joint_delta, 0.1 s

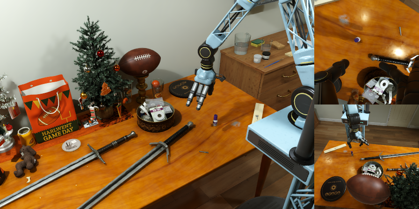R joints 2 25 20 125 -16 33 -82, 557 138 206, 0 0 -100, -38 92 0, 82, tips 0 -61 176, 30 125 157, 0 45 175, -30 125 157. Torso joints 533. Camera -437 1012 1060, 71 -41 -57, -52 -85 -3

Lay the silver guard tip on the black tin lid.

R453511496541469451526483t500509500i500500500m500489485r500500500
